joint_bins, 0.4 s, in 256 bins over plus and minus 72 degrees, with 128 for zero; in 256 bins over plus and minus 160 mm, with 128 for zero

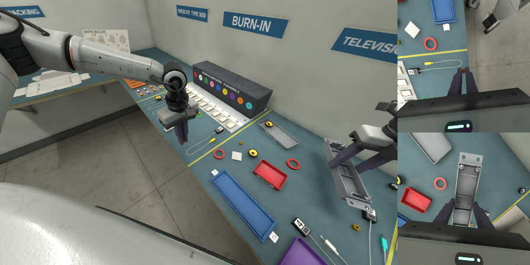R joints 120 -10 139 85 50 57 -47, 506 -385 114, 0 0 -100, -4 -100 0, 57. L joints 111 39 -120 105 -77 70 -63, 450 189 112, 0 0 -100, -85 53 0, 11. Torso joints 362. Base. Camera 145 24 530, 64 21 -74, 31 -95 0

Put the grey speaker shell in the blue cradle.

128 128 128 128 128 128 128 98 128 128 128 128 128 128 128 17 128 128 128 118
